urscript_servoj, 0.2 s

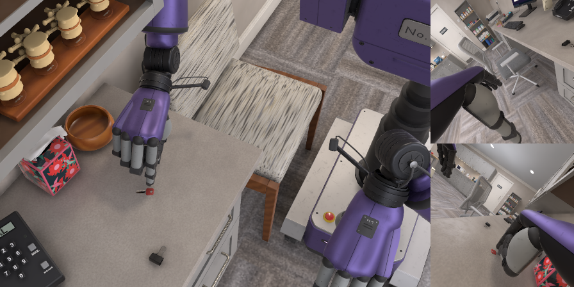R joints -9 125 -24 122 116 31 -8, 725 -591 49, 48 14 -86, 83 24 50, 0, tips 37 78 140, 30 84 218, 11 76 130, -18 70 116, -39 68 104. L joints 73 3 -54 102 26 -114 62, 762 -48 107, 0 0 -100, -100 0 0, 168, tips 26 19 216, 37 -182 218, 7 -183 219, -22 -184 213, -49 -181 180. Torso joints 296. Camera 1286 -82 1214, -52 -28 -81, -47 88 0
servoj([-0.1545, 2.1778, -0.4262, 2.1311, 2.0283, 0.5372, -0.1441]) # right
rq_move(255) # right
set_thumb([0.037, 0.078, 0.140]) # right
set_index([0.030, 0.084, 0.218]) # right
set_middle([0.011, 0.076, 0.130]) # right
set_ring([-0.018, 0.070, 0.116]) # right
set_little([-0.039, 0.068, 0.104]) # right
servoj([1.2752, 0.0558, -0.9433, 1.7854, 0.4519, -1.9947, 1.0768]) # left
rq_move(0) # left
set_thumb([0.026, 0.019, 0.216]) # left
set_index([0.037, -0.182, 0.218]) # left
set_middle([0.007, -0.183, 0.219]) # left
set_ring([-0.022, -0.184, 0.213]) # left
set_little([-0.049, -0.181, 0.180]) # left
set_torso([0.296])

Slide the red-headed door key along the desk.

servoj([-0.1864, 2.1587, -0.4159, 2.1230, 2.0303, 0.5508, -0.1654]) # right
set_little([-0.039, 0.068, 0.105]) # right
servoj([1.2755, 0.0554, -0.9432, 1.7846, 0.4527, -1.9952, 1.0763]) # left
